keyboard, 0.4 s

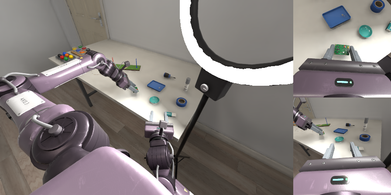R 56 434 340, 8 17 98, 100 0 -8, 51. L -74 459 566, 61 77 19, 30 0 -95, 49. Camera 1310, 0 69 72, 100 0 0

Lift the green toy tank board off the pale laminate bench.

L> d31 r27 s38 e6 x4
